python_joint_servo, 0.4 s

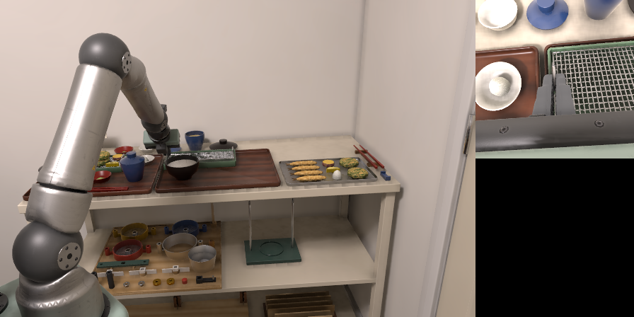R joints -16 30 20 104 19 5 -35, 578 381 873, 48 51 -71, 72 -69 0, 3. Torso joints 382. Base. Camera -138 -672 1333, 66 65 -37, 69 -72 -4
arm.servo_j([-0.288, 0.526, 0.347, 1.808, 0.334, 0.087, -0.609])
arm.gripper.move(0.003)
torso.move(0.382)
base.move(0.000, 0.000, 0.000)

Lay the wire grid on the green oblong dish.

arm.servo_j([-0.052, 0.590, 0.624, 1.908, 0.284, -0.137, -0.678])
arm.gripper.move(0.013)
